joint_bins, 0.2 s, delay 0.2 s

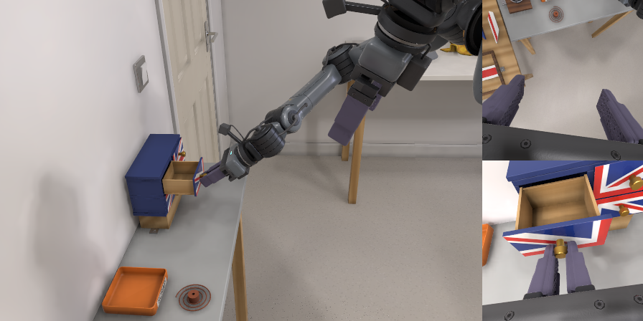R joints 28 57 -49 93 -5 -57 -92, 620 -455 149, 71 -40 -58, -49 -87 0, 15. L joints 135 24 -113 86 -64 41 -74, 550 67 545, 15 -34 -93, -83 -55 7, 94. Torso joints 760. Base. Camera 904 517 819, -32 -79 -52, -92 40 -5

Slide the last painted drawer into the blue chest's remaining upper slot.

132 125 129 119 126 133 126 0 128 128 128 128 128 128 128 255 128 128 128 128
